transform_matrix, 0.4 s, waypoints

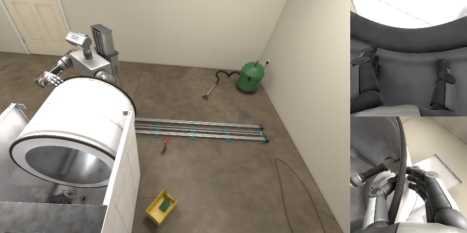R 378 175 900, -2 97 25, 38 -22 90, 9, tips 0 -22 146, 23 -6 140, 0 4 144, -23 3 144. L 504 685 893, 70 64 32, -58 77 -27, 126, tips 0 74 146, 23 -74 147, 0 -74 147, -23 -74 144. Base. Camera 656 1454 1725, -55 -43 -72, -67 74 8
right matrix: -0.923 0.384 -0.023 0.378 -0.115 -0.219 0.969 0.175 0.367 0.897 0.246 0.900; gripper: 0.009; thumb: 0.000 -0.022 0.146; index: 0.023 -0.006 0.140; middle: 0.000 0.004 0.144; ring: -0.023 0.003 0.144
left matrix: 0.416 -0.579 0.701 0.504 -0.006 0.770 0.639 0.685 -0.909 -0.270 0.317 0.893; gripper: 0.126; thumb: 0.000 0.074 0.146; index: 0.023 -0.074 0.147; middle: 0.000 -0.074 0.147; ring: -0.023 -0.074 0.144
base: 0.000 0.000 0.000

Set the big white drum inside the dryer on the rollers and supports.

right matrix: -0.922 0.385 -0.028 0.401 -0.121 -0.220 0.968 0.198 0.367 0.896 0.250 0.889; gripper: 0.000; thumb: 0.000 0.016 0.126; index: 0.023 -0.007 0.139; middle: 0.000 -0.010 0.137; ring: -0.023 -0.010 0.137
left matrix: 0.419 -0.578 0.700 0.527 0.007 0.773 0.634 0.706 -0.908 -0.261 0.328 0.891; thumb: 0.000 0.077 0.145; ring: -0.023 -0.089 0.136
